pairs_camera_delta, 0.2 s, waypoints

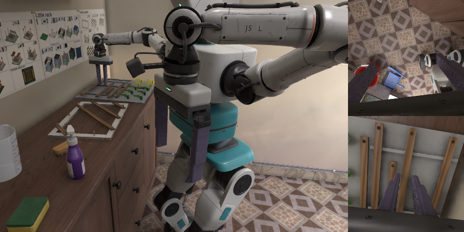R -436 -202 1487, -4 91 42, -99 -9 10, 25. L 6 85 512, -4 91 42, -50 -38 78, 128. Base. Camera 529, 4 -91 -42

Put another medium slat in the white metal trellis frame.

R: position x=+4 y=+0 z=+26 rotation rx=+0.1 ry=+0.0 rz=+0.0 | L: position x=+0 y=+0 z=+0 | base forward=+0 left=+0 turn_left=+0.0
